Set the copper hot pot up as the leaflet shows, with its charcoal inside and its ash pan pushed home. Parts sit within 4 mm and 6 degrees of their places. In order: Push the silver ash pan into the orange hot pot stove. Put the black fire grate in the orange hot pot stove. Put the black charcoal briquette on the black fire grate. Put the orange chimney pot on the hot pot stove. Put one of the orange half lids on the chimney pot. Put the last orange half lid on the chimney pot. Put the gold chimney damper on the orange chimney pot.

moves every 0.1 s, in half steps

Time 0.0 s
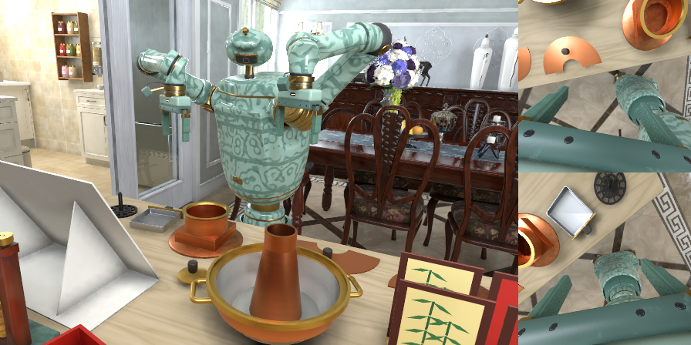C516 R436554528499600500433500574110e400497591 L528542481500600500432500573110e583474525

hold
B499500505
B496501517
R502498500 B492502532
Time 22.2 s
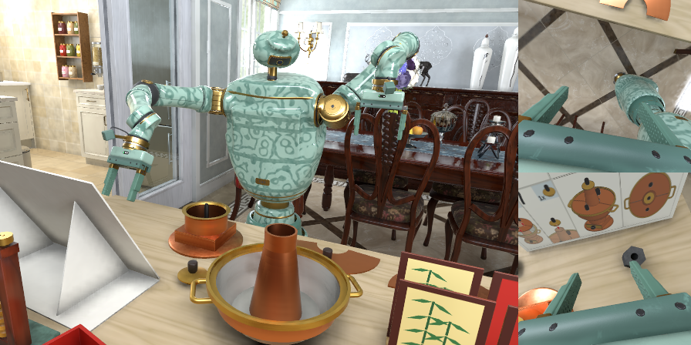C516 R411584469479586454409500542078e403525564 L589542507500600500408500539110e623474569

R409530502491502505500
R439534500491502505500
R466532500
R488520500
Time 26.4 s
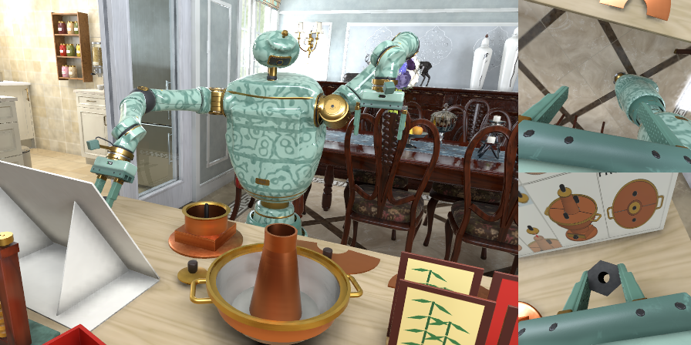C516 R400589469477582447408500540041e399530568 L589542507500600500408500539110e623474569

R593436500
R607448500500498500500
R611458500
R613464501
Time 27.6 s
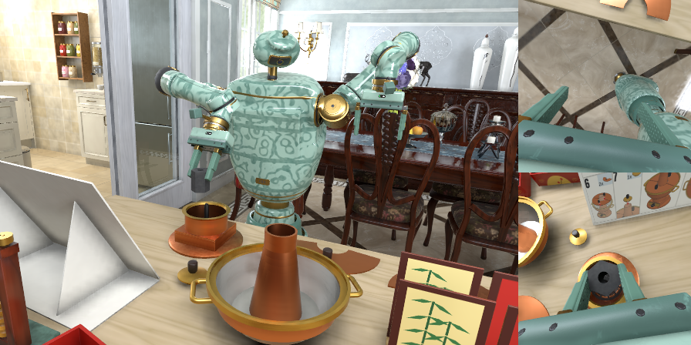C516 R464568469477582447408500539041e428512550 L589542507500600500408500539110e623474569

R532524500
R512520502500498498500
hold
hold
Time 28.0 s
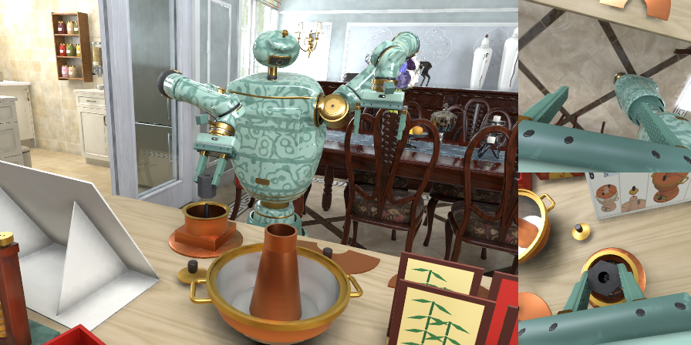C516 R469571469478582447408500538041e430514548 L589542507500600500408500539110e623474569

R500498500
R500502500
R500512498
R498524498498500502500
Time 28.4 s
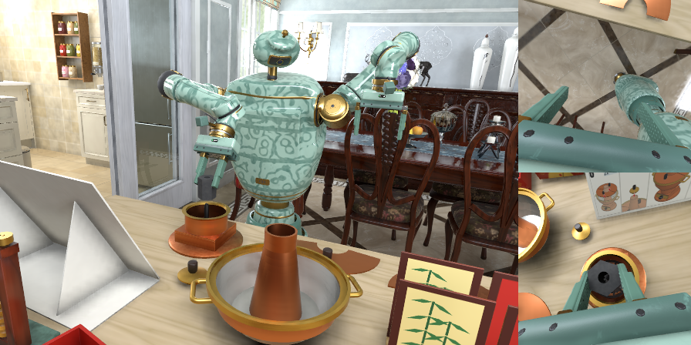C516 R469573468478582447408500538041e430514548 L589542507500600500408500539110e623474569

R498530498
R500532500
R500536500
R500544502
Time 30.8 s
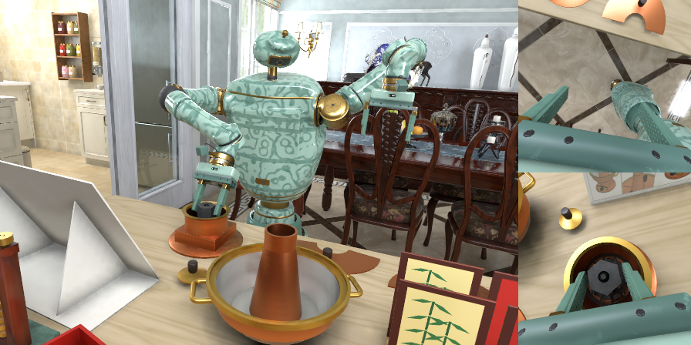C516 R468591468477581447408500539055e432525545 L594542500493600494407496536110e629481568

L540504443486492516500e555574481
L543512433486492518500e554588471
L540520423486490518500e550598460
L537528416486490518500e542606445
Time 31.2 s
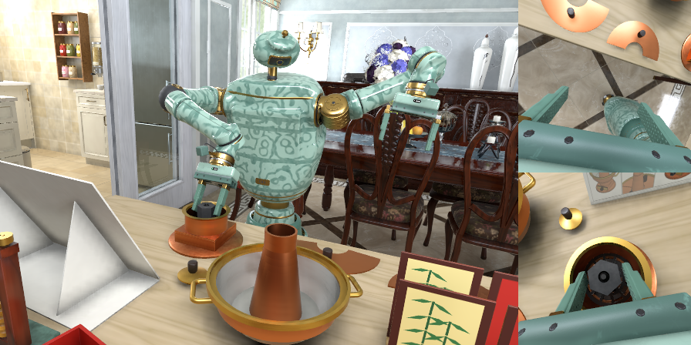C516 R469591468477581447408500539055e432525545 L602545486480597483406486531110e640498562

L526538409488490517500e531610433
L513546403490492515500e515608419
L495550397492494511500e496602407
L475550396495498507500e479590398
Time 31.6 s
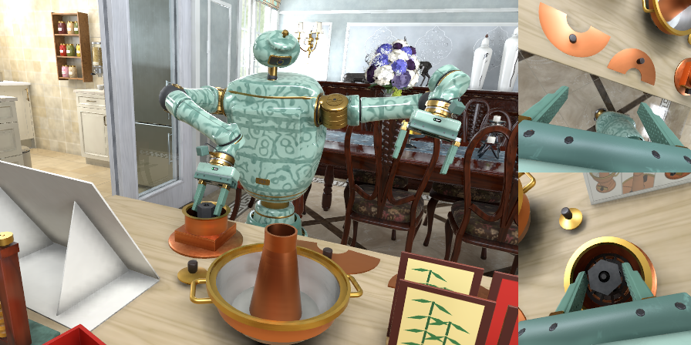C516 R469591468477581447408500539055e432525546 L604555465471593477407478528110e643520546

L457544396
L441534397496500497500e447562394
L430522404495502493500e435538397
L421508411493504489500e428520406
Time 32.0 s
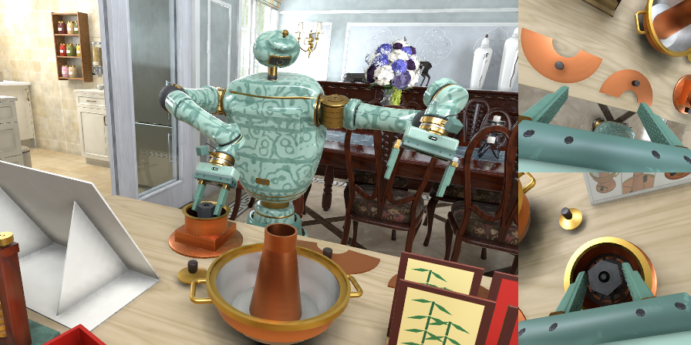C516 R469591468477581447408500539055e432525546 L591561444472593476407480530110e632534524

L418496421492504487500e424508415
L420486431492504485500e425500430
L427478444490504483500e429488440
L437474455490504485500e439482454
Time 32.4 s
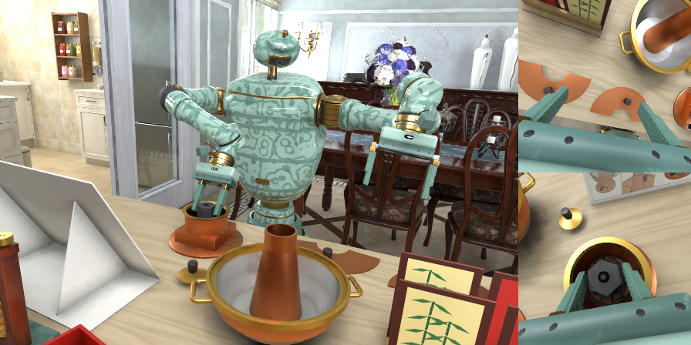C516 R468591468477581447408500539055e432525545 L575558431482594472406492534110e616533508

L448474465492502487500
L461476475493500489500
L474482484495500493500
L487490494496500497500
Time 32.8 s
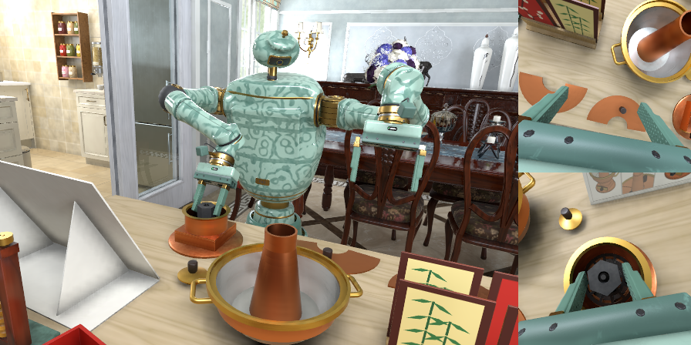C516 R468591468477581447408500539055e432525545 L568554426488594469406499535110e607530502

L496496499
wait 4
L502498502
hold
L501498504
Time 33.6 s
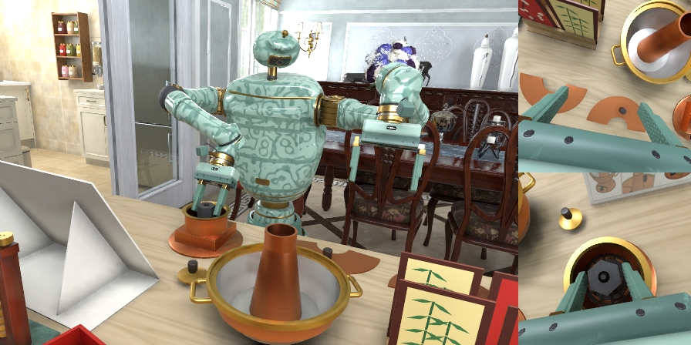C516 R468591468477581447408500539055e432525545 L567554426488594468406500535110e607530502

hold
hold
hold
R500474500 L500498500
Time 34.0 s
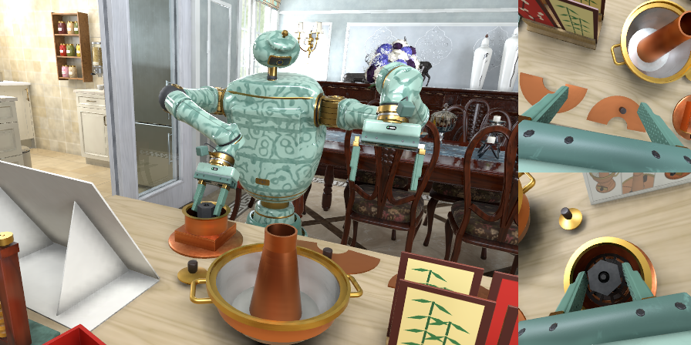C516 R468591468477582447408500539055e432525545 L568554426488594468406500535110e607530502

R500450500
R500426502
R500420502e495460509
R500426500
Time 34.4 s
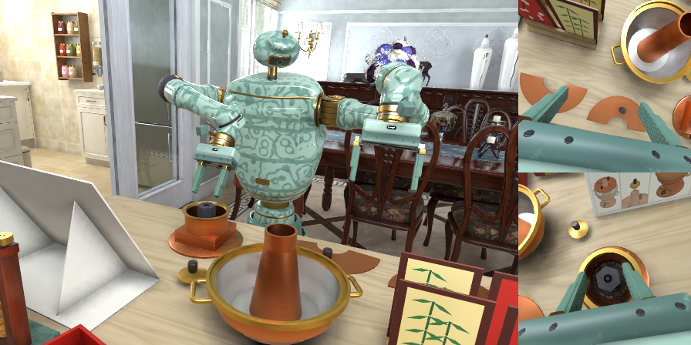C516 R468578468477581446408500539055e431518547 L568554426488594468406500535110e607530502

R500446500
R500468500
hold
hold
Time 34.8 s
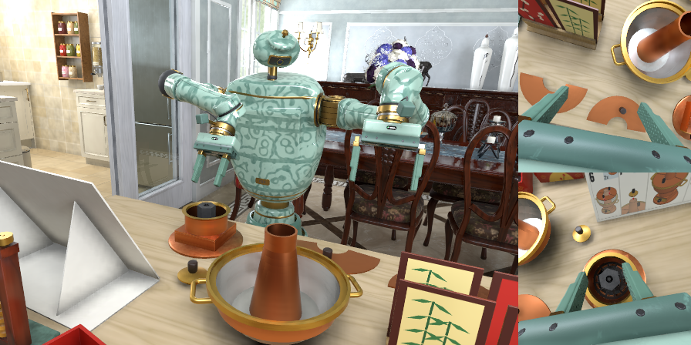C516 R468571468477582447408500539055e431514548 L568554426488594468406500535110e607530502

hold
B501501499
B503503494
B507505486
B511508479
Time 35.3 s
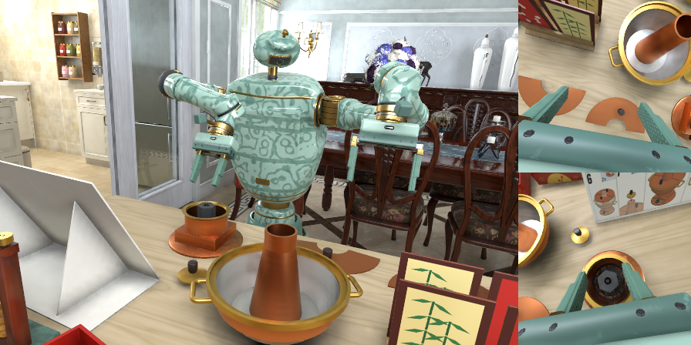C516 R466570467476581447409500541055e430514548 L565554424487594468407500536110e605530499

B514511473
B516513468
B519515463
B520516460
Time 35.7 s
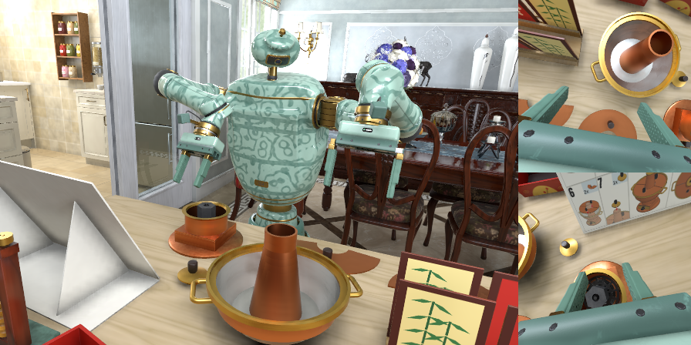C516 R457571465472581449412500548055e426514548 L551554414485594469410500543110e596530484

B521516459
B521516460
B520515462
B518514465
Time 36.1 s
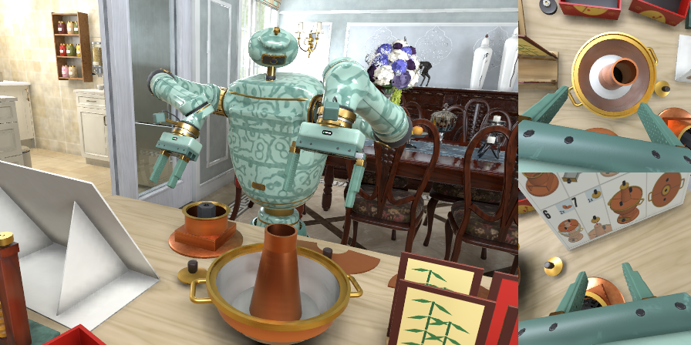C516 R441571463467581453418500558055e421514550 L529554401481594472416500554110e582530466

B516513469
B513510475
B510507481
B506505489
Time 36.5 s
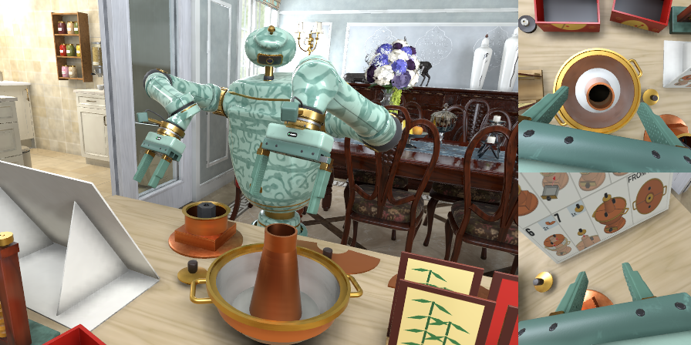C516 R430571463463582456424500565055e418514551 L512554394479594473421500561110e572530455

hold
hold
hold
hold
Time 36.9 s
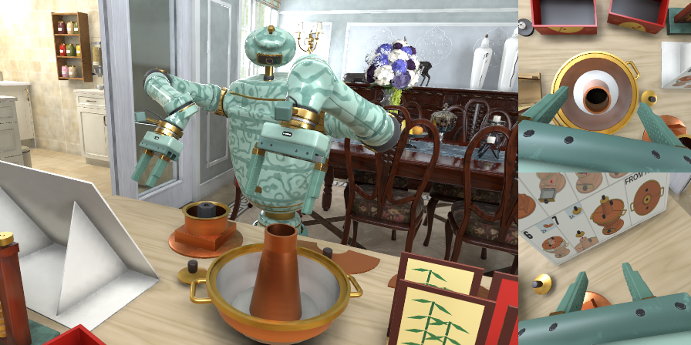C516 R429571463462581456424500565055e418514551 L511554393479594473421500562110e571530454

hold
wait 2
R500498502
hold
hold
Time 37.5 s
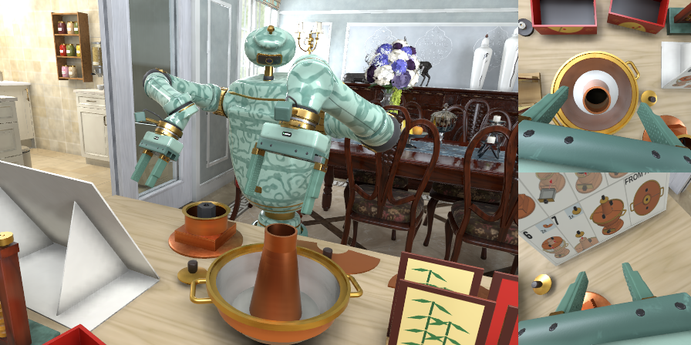C516 R429571463462581456424500565055e418514551 L511554393479594473421500562110e571530454

R493478507 L498508500500500500490
R482456518 L496518499
R461440535 L496532499
R445434549 L498538502498502500500
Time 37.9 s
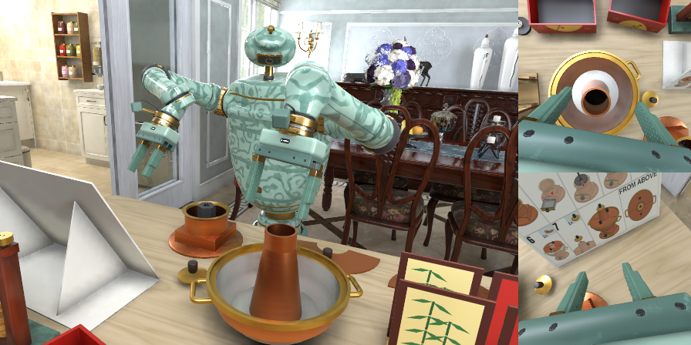C516 R425563467462581456424500565055e414509555 L510558393479594474421500562100e571532454

R436432556 L500526502
R438436554
R448448546
R463464534
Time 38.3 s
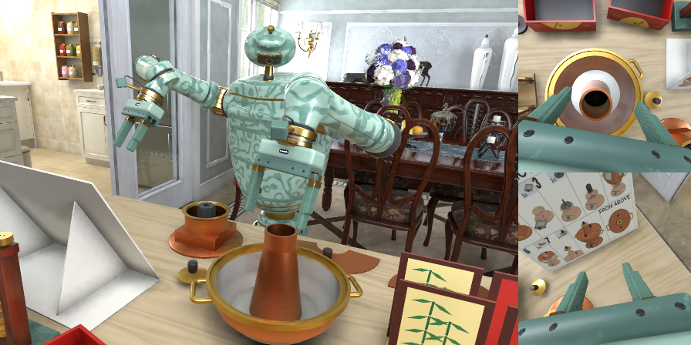C516 R413551477462581456424500565055e406502569 L510561393479594473422500562100e572534454

R480480517
hold
hold
hold
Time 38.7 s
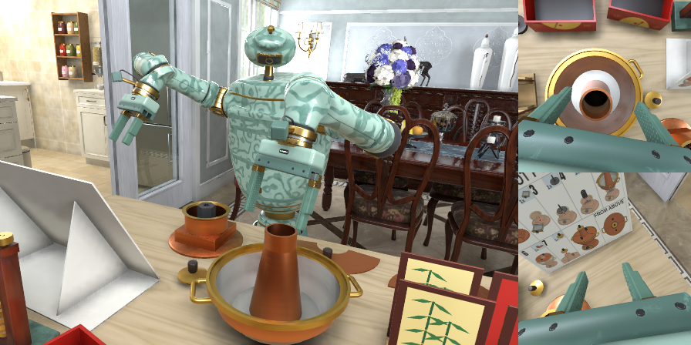C516 R410548480462582456424500565055e405501571 L510561393479594473422500562100e572534454

hold
hold
R500498502
L498500500
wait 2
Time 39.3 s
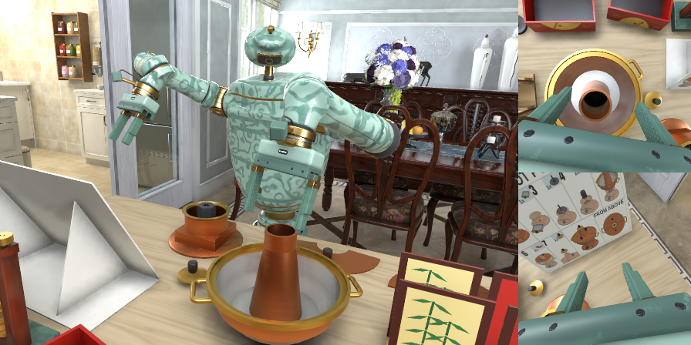C516 R410548480462582456424500565055e405501571 L510561393479594473422500562100e572534454

L502498502
hold
L508502501500504500497
L520512499500514500500
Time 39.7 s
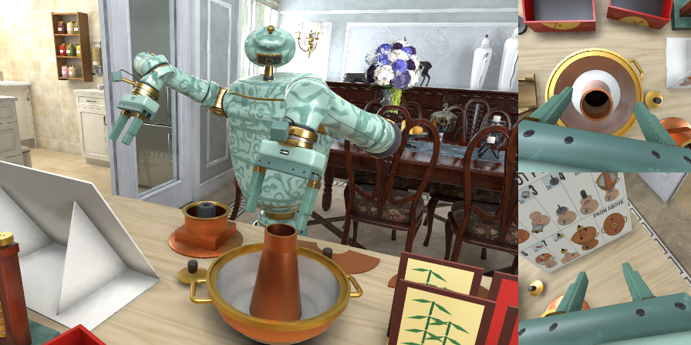C516 R410548480462582456424500565055e405501571 L511562393478594474423500564097e572534454

L525520497500518500497
L520528499500514500500
L512530500500508500500
R500500502 L504530501
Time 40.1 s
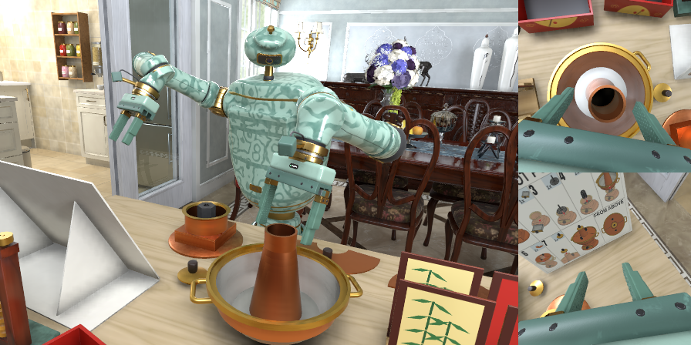C516 R410548480462582456424500565055e405501571 L514568392476594476429500571095e576536455

L502530500500500500496
L502530502
L502522502
hold
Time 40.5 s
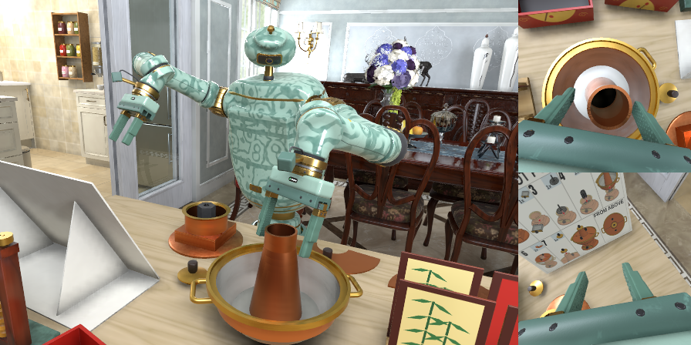C516 R410548480462582456424500565055e405501571 L514573392476594476429500571091e577539455

L500500500
hold
L500498500500500500460
L500498502500500500460
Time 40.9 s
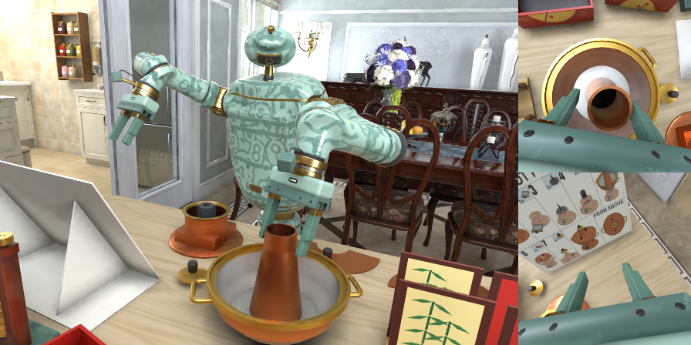C516 R410548480462582456424500565055e405501571 L514573392476594476429500571076e577539455

L500498502500500500460
L502500500500500500490
L504500499500500500490
L504500499500500500490
hold
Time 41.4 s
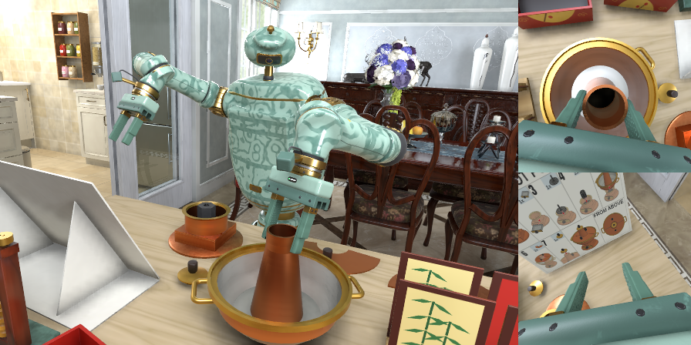C516 R410548480462582456424500565055e405501571 L514573392476594476429500571058e577539455

hold
L502500500
hold
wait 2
L502478500
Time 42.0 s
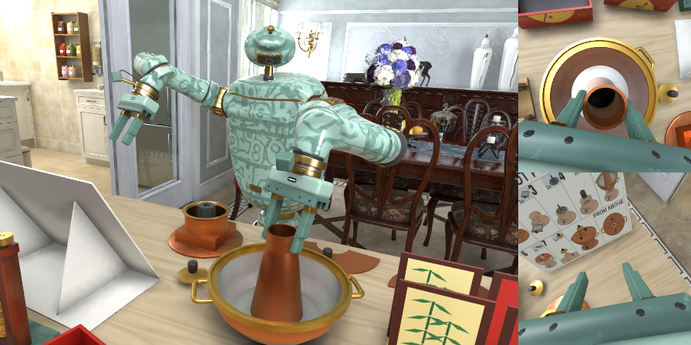C516 R410548480462582456424500565055e405501571 L514573392476594476429500571058e577539455

L499456506500502500500
L487426522500506502500
L474406545497512504500
L463410564497514504500
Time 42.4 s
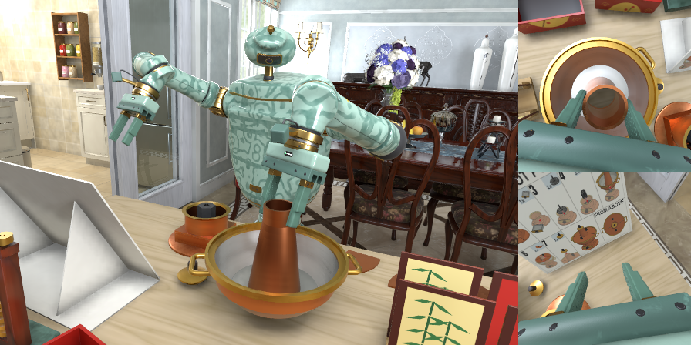C516 R410548479462582456424500565055e405501571 L511561398476595479433500574058e576535455

L456428575496514503500
L451446582497512504500
L448452586497512504500
L448456588497512504500
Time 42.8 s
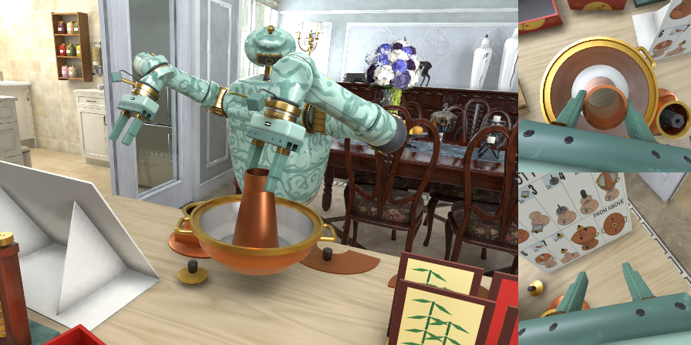C516 R410548479462582456424500565055e405501571 L503553412474594480438500579058e575531454

L448460590497512504500
L448462590499512504500
L448460590499512504500
L448460590497514504500
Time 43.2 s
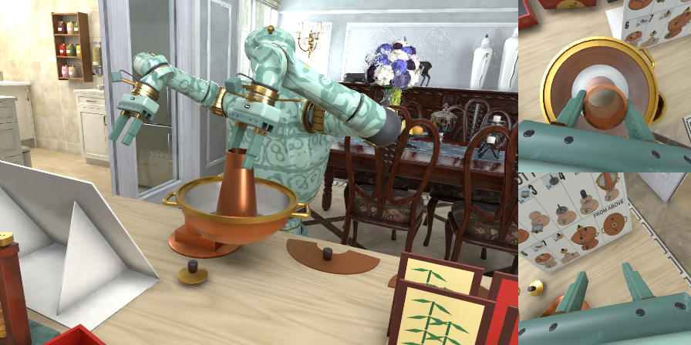C516 R410548479462582456424500565055e405501571 L492547430472594481444500583058e571527454

L448460592500514502500
L448460592500512502500
L448460592499512504500
L450462590497512504500
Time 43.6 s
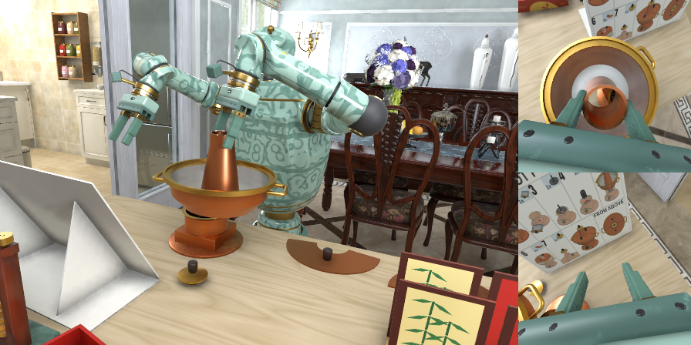C516 R410548480462582456424500565055e405501571 L480540450469594484452499588058e563521453

L452466591500510502500
L452476589500512502500
L455488581500514502500
L468506558500512502500
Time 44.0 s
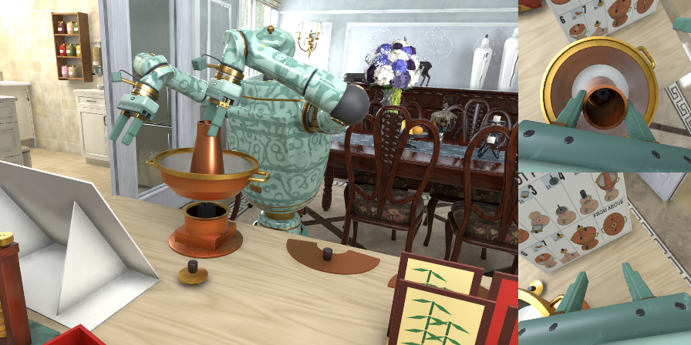C516 R410548480462582456424500565055e405501571 L470538467468594487459499591058e552516454

L483516534500508502500
L496512514
hold
hold
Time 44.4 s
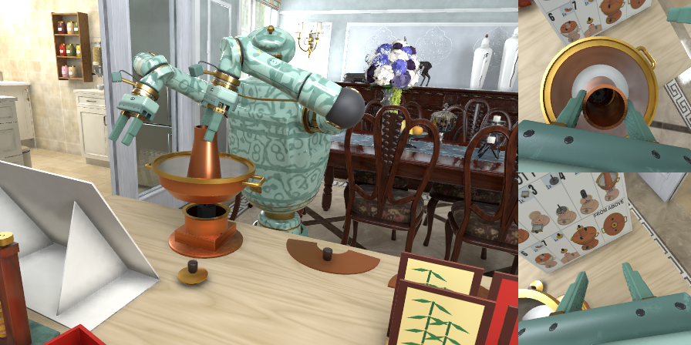C516 R410548479462582456424500565055e405501571 L468542469467594487462499592058e550517454

hold
hold
hold
L508502501498510500500
L510514501498520498500
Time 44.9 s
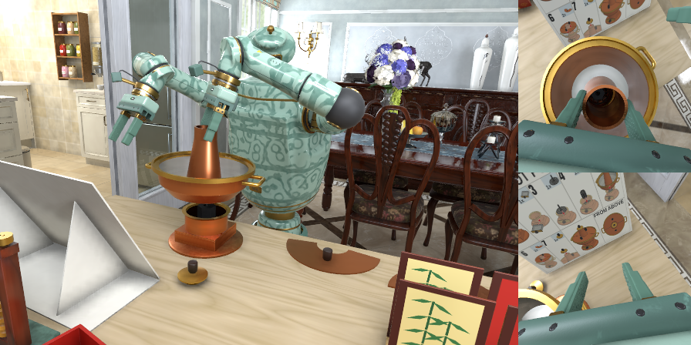C516 R410548480462582456424500565055e405501571 L469542469467594488464500593057e550518454

L510518499500518498500
L506516501
L504514503500500500500e498522498
L503514504e498520498
